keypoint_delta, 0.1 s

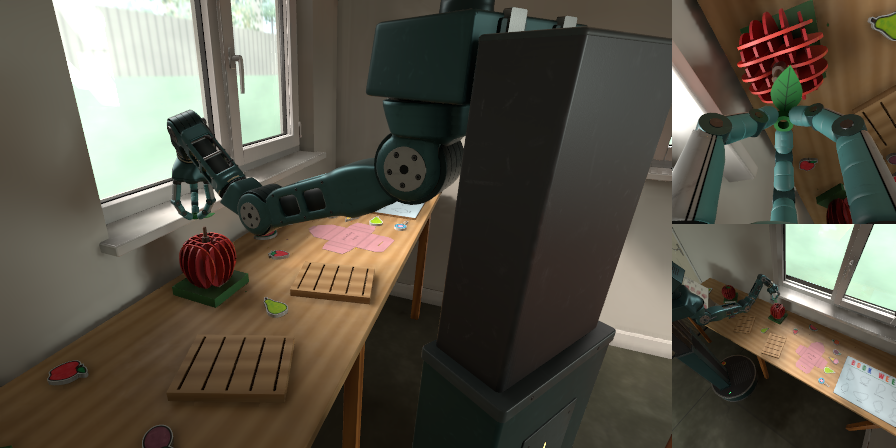R -362 348 912, -7 100 4, 31 6 -95, 14, tips 0 -15 152, 13 7 152, -13 8 152. Base. Camera 1353, 0 38 92, 100 -1 0

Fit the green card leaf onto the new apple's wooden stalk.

R502523529518502479507498503t500510495i488492493m512491493 B500500500
